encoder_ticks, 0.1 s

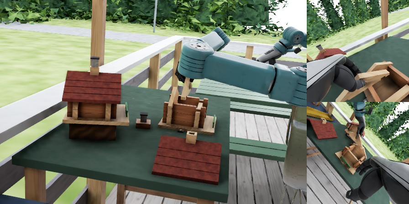R joints 113 61 -82 124 93 -67 22, 449 -170 223, 1 0 -100, 70 71 0, 61, tips 15 9 125, 21 85 126, 4 84 125. L joints 109 41 -85 109 59 -88 110, 584 156 221, 22 -31 -92, -82 -57 0, 13, tips 16 -33 124, 20 -61 125, 4 -61 125. Torso joints 251. Base. Camera -364 1197 497, 71 -65 -27, -65 -75 8
3336,2738,1111,3462,3105,1282,2295,61,15,9,125,21,85,126,4,84,125,3290,2514,1084,3293,2720,1050,3296,13,16,-33,124,20,-61,125,4,-61,125,251,0,0,2048

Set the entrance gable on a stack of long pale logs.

3334,2738,1110,3462,3103,1284,2294,61,15,9,125,21,85,126,4,85,125,3288,2400,1076,3231,2705,1020,3350,0,16,-44,121,21,-54,123,4,-57,123,252,0,0,2048
